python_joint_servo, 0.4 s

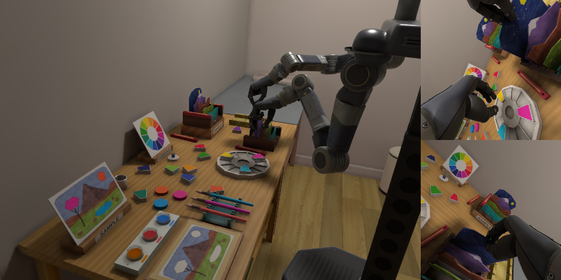R joints 28 73 -87 98 38 -73 53, 541 -43 187, 10 -6 -99, 95 30 8, 0, tips 15 40 124, 23 53 125, 6 53 125, -10 43 56, -22 42 51. L joints -6 11 -28 118 -35 -98 14, 432 138 153, 9 38 -92, -100 0 -10, 12, tips 15 -33 125, 23 -60 126, 6 -61 125, -10 -40 66, -22 -39 60. Torso joints 619. Base. Camera -83 1232 621, 51 -76 -41, -82 -58 4
right.servo_j([0.494, 1.281, -1.514, 1.710, 0.670, -1.272, 0.928])
right.gripper.move(0.000)
right.move_thumb(0.015, 0.040, 0.124)
right.move_index(0.023, 0.053, 0.125)
right.move_middle(0.006, 0.053, 0.125)
right.move_ring(-0.010, 0.043, 0.056)
right.move_little(-0.022, 0.042, 0.051)
left.servo_j([-0.111, 0.185, -0.486, 2.062, -0.603, -1.702, 0.248])
left.gripper.move(0.012)
left.move_thumb(0.015, -0.033, 0.125)
left.move_index(0.023, -0.060, 0.126)
left.move_middle(0.006, -0.061, 0.125)
left.move_ring(-0.010, -0.040, 0.066)
left.move_little(-0.022, -0.039, 0.060)
torso.move(0.619)
base.move(0.000, 0.000, 0.000)

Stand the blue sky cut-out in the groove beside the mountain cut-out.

right.servo_j([0.565, 1.233, -1.517, 1.713, 0.678, -1.194, 0.898])
right.move_thumb(0.015, 0.054, 0.119)
right.move_index(0.022, 0.047, 0.122)
right.move_middle(0.006, 0.045, 0.122)
left.move_little(-0.021, -0.039, 0.059)
